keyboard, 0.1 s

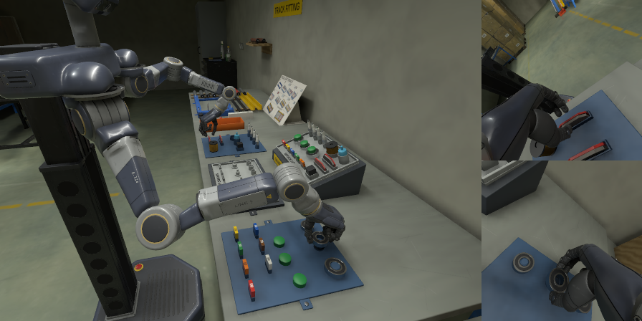R 212 507 499, 0 100 0, 98 0 22, 40, tips 15 18 124, 24 73 125, 6 73 125, -10 40 62, -21 39 56. L -172 484 1216, 0 100 0, 98 0 21, 22, tips 15 -28 124, 24 -65 125, 6 -65 125, -10 -40 66, -21 -40 59. Base. Camera 544, -1 47 88, 100 1 0

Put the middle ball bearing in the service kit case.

R> a6 r7 w10 x15 ring 0 0 -1
